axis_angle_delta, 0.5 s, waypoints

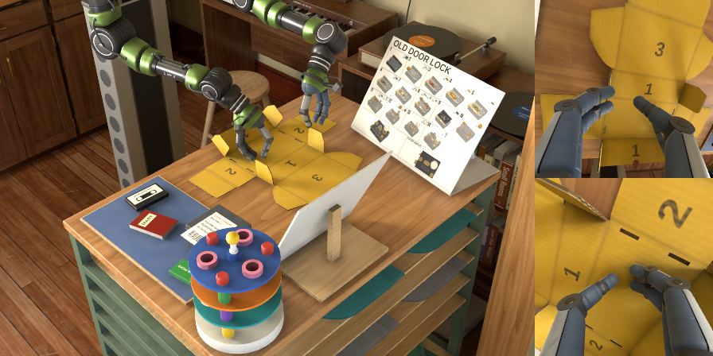R 556 -47 22, 25 1 -97, -83 -52 -22, 15, tips 0 -17 145, 12 16 146, -12 15 145. L 647 92 110, 11 -16 -98, 10 -98 17, 26, tips 0 22 146, 12 -21 147, -12 -21 147. Base. Camera 1784 -1126 1160, -59 54 -60, 69 72 -4

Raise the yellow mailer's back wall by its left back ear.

right position: -0.5 -0.1 -1.4; rotation: -0.82 0.56 -0.06 0.6; gripper: 3.0; thumb: 0.0 0.0 0.0; index: 0.0 0.0 0.0; middle: 0.0 2.9 0.6
left position: 0.0 1.4 -4.8; rotation: 0.77 0.46 -0.45 12.5; gripper: 2.6; thumb: 0.0 0.0 0.0; index: 0.0 0.0 0.0; middle: 0.0 0.0 0.0
base: 0.0 0.0 0.0
